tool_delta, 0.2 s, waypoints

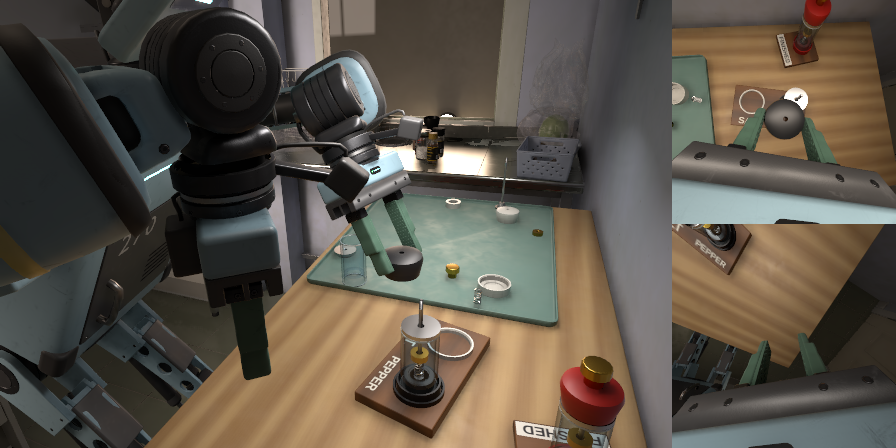R -80 231 292, 0 100 0, 29 0 -96, 39. L 63 266 493, 37 87 -34, -67 0 -74, 52. Base. Camera 1272, -2 41 91, 100 5 0

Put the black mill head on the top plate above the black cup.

R500499500 L508522498500500500495 B500500500
